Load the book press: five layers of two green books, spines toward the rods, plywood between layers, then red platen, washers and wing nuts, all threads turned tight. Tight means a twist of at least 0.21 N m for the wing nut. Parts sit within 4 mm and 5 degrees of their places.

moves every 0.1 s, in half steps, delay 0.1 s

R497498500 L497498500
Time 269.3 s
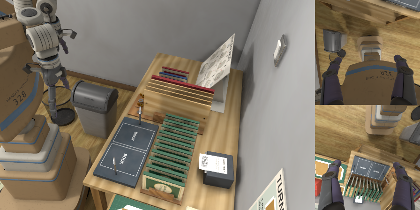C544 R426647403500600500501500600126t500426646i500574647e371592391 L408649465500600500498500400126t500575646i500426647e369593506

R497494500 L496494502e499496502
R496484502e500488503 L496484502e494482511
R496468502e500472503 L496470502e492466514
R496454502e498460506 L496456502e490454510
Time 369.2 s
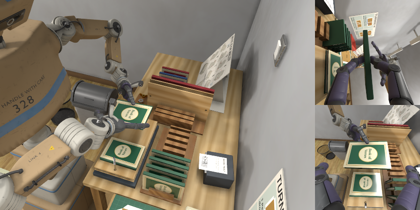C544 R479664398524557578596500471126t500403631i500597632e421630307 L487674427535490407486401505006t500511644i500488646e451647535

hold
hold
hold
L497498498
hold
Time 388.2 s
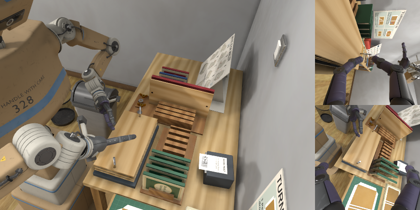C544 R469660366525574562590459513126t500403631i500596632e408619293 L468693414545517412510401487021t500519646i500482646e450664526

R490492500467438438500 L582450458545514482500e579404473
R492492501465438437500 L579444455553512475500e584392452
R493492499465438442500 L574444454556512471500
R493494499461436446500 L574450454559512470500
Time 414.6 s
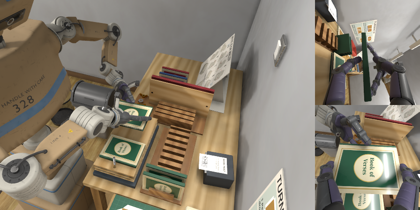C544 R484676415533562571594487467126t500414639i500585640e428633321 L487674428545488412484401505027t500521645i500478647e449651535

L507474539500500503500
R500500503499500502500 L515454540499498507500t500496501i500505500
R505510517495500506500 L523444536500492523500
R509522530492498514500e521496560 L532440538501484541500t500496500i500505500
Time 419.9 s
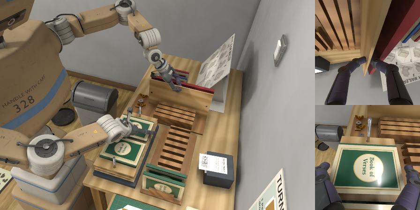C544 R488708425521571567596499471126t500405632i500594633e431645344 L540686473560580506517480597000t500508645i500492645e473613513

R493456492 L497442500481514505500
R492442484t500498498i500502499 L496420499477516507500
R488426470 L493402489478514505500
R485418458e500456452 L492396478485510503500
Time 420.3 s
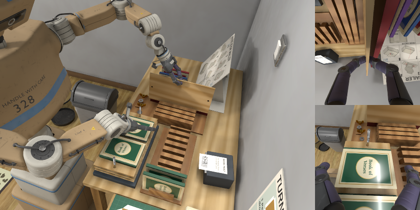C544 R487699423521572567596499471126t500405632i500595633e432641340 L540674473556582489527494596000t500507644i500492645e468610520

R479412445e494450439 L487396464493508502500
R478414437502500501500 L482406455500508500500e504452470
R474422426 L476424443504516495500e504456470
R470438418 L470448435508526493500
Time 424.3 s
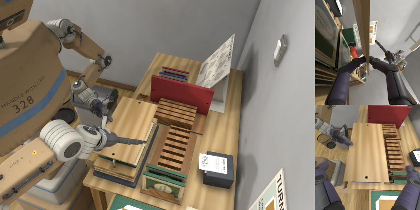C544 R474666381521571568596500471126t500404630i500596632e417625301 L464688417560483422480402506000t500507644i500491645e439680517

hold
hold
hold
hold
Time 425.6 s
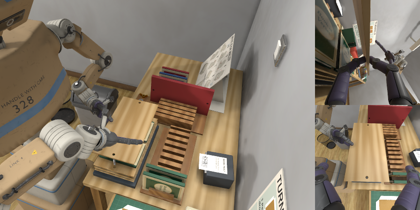C544 R474666381521570568596500471126t500404630i500596632e417625301 L465689417560482422479402506000t500507644i500491645e439680517

L500506500
L500508500
L498508499
L498508499
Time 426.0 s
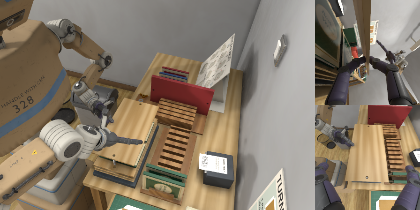C544 R474666381521571568596500471126t500404630i500596632e417625301 L465691417559483421480402507000t500507644i500491645e439680517

L498508499
L497510500500500500500
L497510500
L497508500
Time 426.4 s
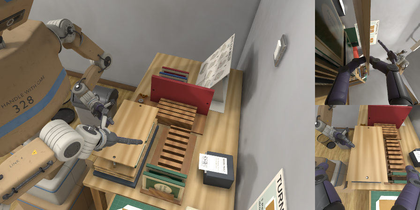C544 R474666381521571568596500471126t500404630i500596632e417625301 L465693417559483421480402507000t500507644i500491645e438681516

L498504499498500499500
hold
hold
hold
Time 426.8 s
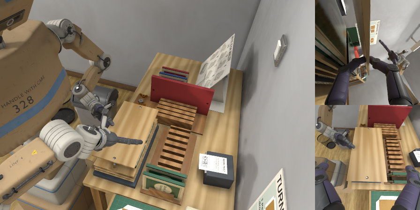C544 R474666381521570568596500471126t500404630i500596632e417625301 L465695417559482421481402507000t500507645i500491645e437681516

hold
Lt500475485i500539472
hold
hold
L497498500502500504500
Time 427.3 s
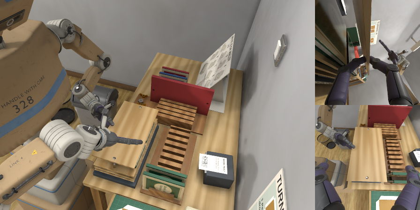C544 R474666381521570568596500471126t500404630i500596632e417625301 L465695417559482421481402507000t500508645i500492645e437681516

L497500500503500510500
L497500500505500519500
L500502500507500526500
L500502500511500531500
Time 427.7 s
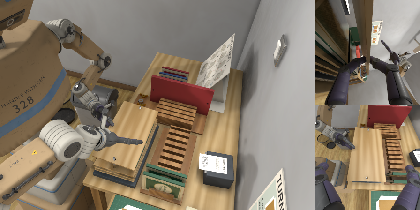C544 R474666381521570568596500471126t500404630i500596632e417625301 L465696417560489421488401505000t500508645i500492645e438680517

L498502499511502534500t500480489i500531481
L500502500511502534500t500493497i500512495
L500502500511500534500t500501500i500499500e525478507
L500500500511500534500t500503500i500497500
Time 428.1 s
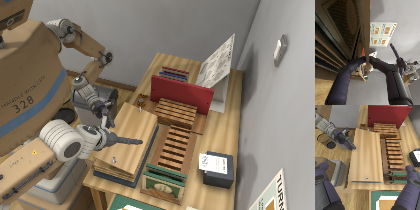C544 R474666381521570568596500471126t500404630i500596632e417625301 L466697417560510421513401498000t500508645i500491646e440677521

L500502500510500533500t500505500i500496500
L497504500511500529500t500509501i500493500
L492506501510500523500i500493500
R497496500 L488508503506500515500i500494500
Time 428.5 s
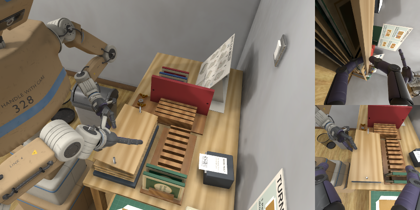C544 R474666381521570568596500471126t500404630i500596632e417625301 L466699417556529422535407491012t500513645i500485646e444673522

L483510502504500508500
L478508505502500504500
R497496495 L474504507502500501500
R490490480 L471494508498502493500i500502499
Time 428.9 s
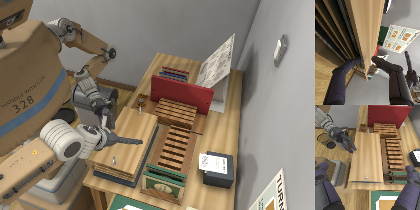C544 R474666381521571568596500471126t500404630i500596632e417625301 L463702417554535423542410488024t500518646i500478647e444673522

R485484460 L472482506494506485500i500503500
R481478444498494493500 L480466502488512473500i500503500
R478476437493486487500 L497456498487516464500
R482478452485472470500e471470475 L523452487492520465500
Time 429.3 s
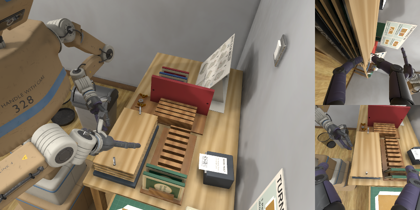C544 R472663374521570568596498472126t500404630i500596632e413624297 L458698419553527420532406490021t500518646i500480647e440673524

R487484472478458457500 L547454476499520472500
R490488487472446445500 L570456463509520479500e576436494
R492492497469442440500 L583460453521518486500
R493492499468440437500 L585458444532516485500
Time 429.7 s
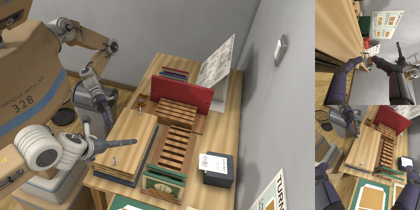C544 R469660367524573564595469500126t500404630i500596632e408619293 L466689414546516413511401488020t500518646i500482646e449665525

R493492499468438437500 L575458440542512479500
R493492499467438438500 L568456434549510473500
R493494499464438439500 L564454428556510468500
R493492499465438442500 L563460430557508466500
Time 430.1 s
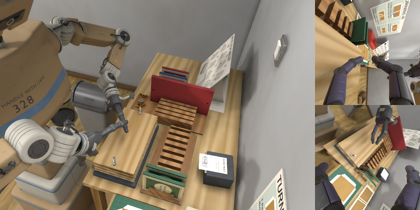C544 R469659366531575558562438547126t500404630i500596632e406616291 L483682401541533415495408462020t500518646i500482646e467649516

R493492499461436446500 L562470431557506466500e564372357
R492492501457436448500 L562492431557506466500e542392347
R490492503456434450500e503468510 L560516433557506466500
R493492502454434449500e499470507 L556542435556506468500
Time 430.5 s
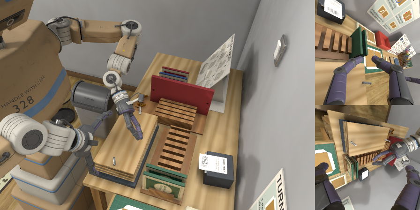C544 R468658366536577553507441581126t500404630i500596632e405612291 L496677387548552429472433432020t500518646i500482646e480626490

R493492502456436450500 L552556437555506469500
R495494503457438451500 L546560442549506473500
R495494503461444456500 L536550452539504477500
R495494503469456465500 L522536469525504484500
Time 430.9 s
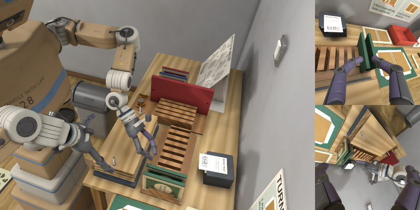C544 R467657366542579546453476585126t500404630i500596632e404607292 L509687374558563448457469415020t500518646i500482646e478621462

R495494503480472477500 L508520486515502491500
R498496503490486490500 L501510498
hold
R500498503500500500500
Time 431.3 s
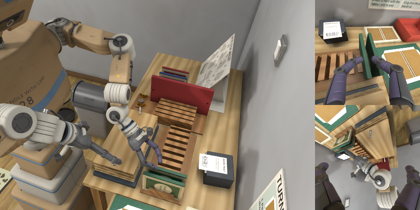C544 R467657366546578543432500573126t500404630i500596632e404605292 L513692369563564455454484413020t500518646i500482646e474623452

R498496503 L497500500
hold
hold
hold
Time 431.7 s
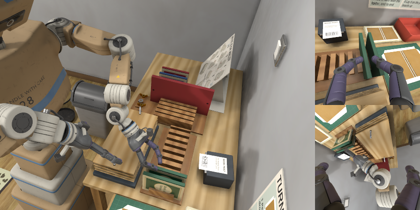C544 R467657366546578543432500573126t500404630i500596632e404605292 L512692369562564455454484413020t500518646i500482646e474623451

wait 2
R499498504 L498498506
R499498507
hold
L499496504
hold
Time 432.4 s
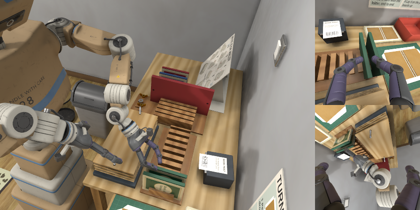C544 R467657366546578543432499573126t500404630i500596632e404605292 L512692369562564455454484413020t500518646i500482646e474623452

hold
L502502501
L508506499
L518514496
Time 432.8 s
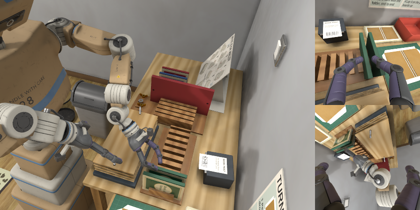C544 R467657366546578543432500573126t500404630i500596632e404605292 L513693369562564455454484413020t500518646i500482646e475624452

L524520496
L528524494500500500500
L525522494t500495500i500505500
L518516496
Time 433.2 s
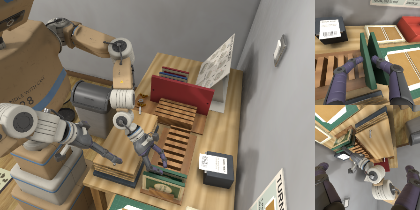C544 R467657366546578543432500573126t500404630i500596632e404605292 L518698367562565456454484412020t500518646i500482646e474627450

L511508499t500495500
L504502501t500495500i500505500
L500498503500500500500t500495498i500507497
Lt500484492i500524488
Lt500474484i500537476
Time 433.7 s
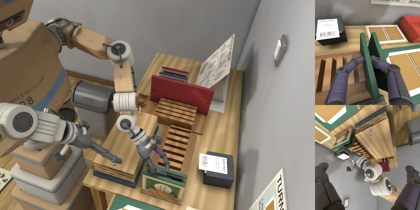C544 R467657366546578543432500573126t500404630i500596632e404605292 L521700367562565456454484413010t500513647i500486647e473629449

Lt500471482i500540473
Lt500472483
hold
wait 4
L498484503
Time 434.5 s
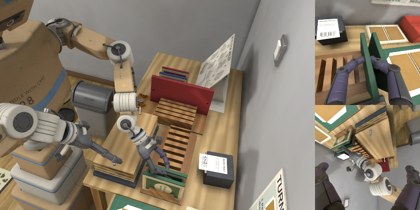C544 R467657366546578543432499573126t500404630i500596632e404605292 L521700367562565456455484412007t500511645i500488645e473629448

L498468503
L496446505
L492430507497502500500
L491412511495504503500
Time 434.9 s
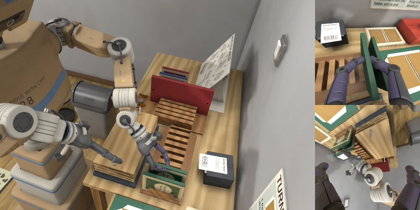C544 R467657366546578543432499573126t500404630i500596632e404605292 L520693367562565456454484412007t500511645i500488645e473625449

L488404516493506505500
L481400524489508507500
L475406531485510509500
R499498507 L467422542482514514500
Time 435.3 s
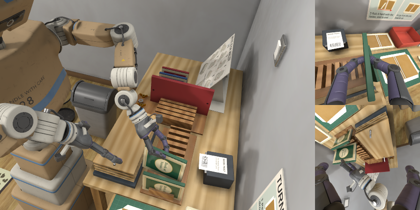C544 R467657366546578543432499573126t500404630i500596632e404605292 L517674370558564449451477416006t500510644i500487646e476614457

R501498511 L456444552476520517500
R506498531 L446466565470526519500
R512498550 L438486576464530523500
R518496568498500499500 L431496581460532525500
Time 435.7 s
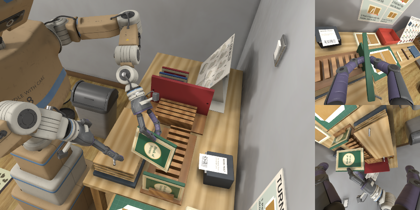C544 R468657370546578543432499573126t500404630i500596632e406605294 L508664380542559431443457430006t500510644i500487646e480612480

R519496576 L430498580459532526500
R516496566e544486555 L432498576460532525500
R510498546 L440500567464530523500
R504498521 L453498550472522516500t500474485i500540473
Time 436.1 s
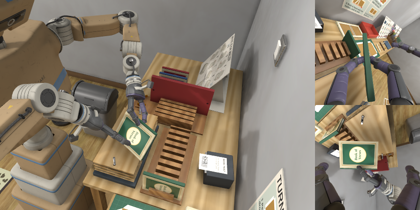C544 R472657384546578543432500573126t500404630i500596632e416603305 L494664396516542411441432457006t500510644i500487646e475624511

L467498532479516511500
L480496515
hold
L496496499499502502500
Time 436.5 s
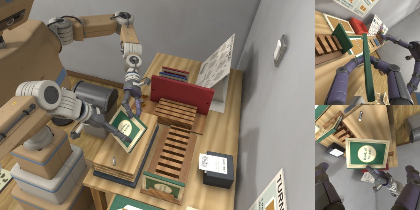C544 R473657386546578543432500573126t500404630i500596632e417602307 L488664402505532405442424471006t500510644i500487646e468630521

R497496500
hold
hold
hold
hold
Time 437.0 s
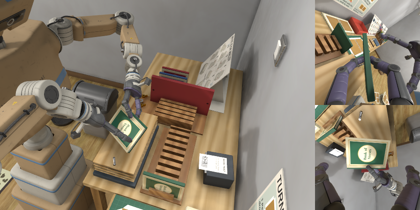C544 R473657386546578543432500573126t500404630i500596632e418602307 L488664402505532405443423471006t500510644i500487646e468630521

R497498498
R497498495 L498498496
R495498493 L497498495
hold
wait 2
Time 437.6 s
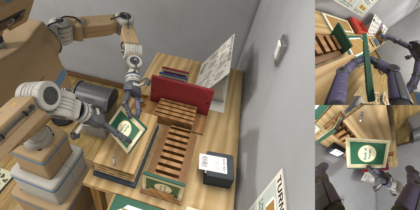C544 R473657385546578543432500573126t500404630i500596632e417602307 L488664401505532405443423472006t500510644i500487646e469630521

R504510508497502500500i500498501
R514524518494506501500t500503502i500494504
R524542531490510500500t500501501i500497502
R529552538487512500500i500501500
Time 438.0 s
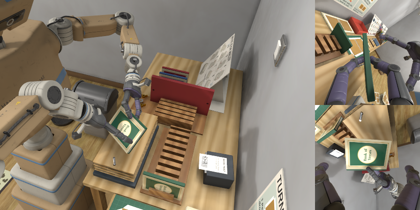C544 R474660387546579541433501574126t500404631i500595633e419603310 L488664401505532405443423471006t500510644i500487646e469630521

R530552534490510500500
R526544525493508499500t500505504i500495503
R514530514t500512509i500489507
R508518506
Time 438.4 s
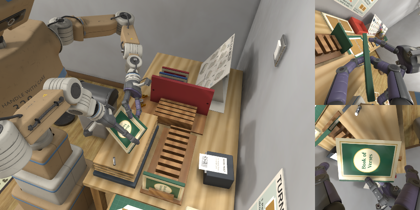C544 R481670393548582532438506578126t500405632i500595634e427606322 L488664401505532405443423471006t500510644i500487646e469630521

Rt500504503i500493505
Rt500499499i500498501
R497498500t500503502i500489505
Rt500511505i500481507
